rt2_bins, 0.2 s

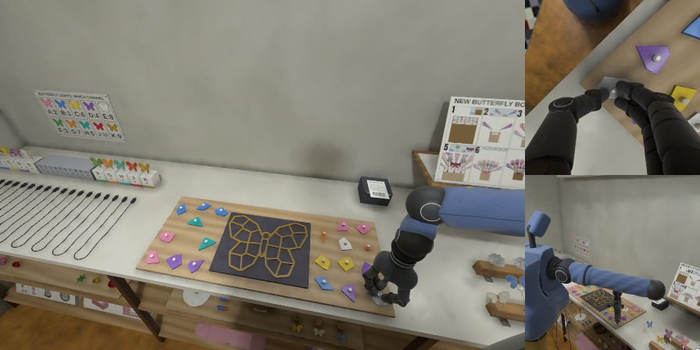R 364 -484 41, 0 -1 -100, 95 32 -1, 8, tips 0 -16 177, 15 14 178, -15 14 178. Head -17 38. Camera 135 -34 786, 75 -23 -62, -29 -96 0

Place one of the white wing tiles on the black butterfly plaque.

0 128 128 128 128 128 128 255 128 131 128 128 125 128 128 125 128 128 128
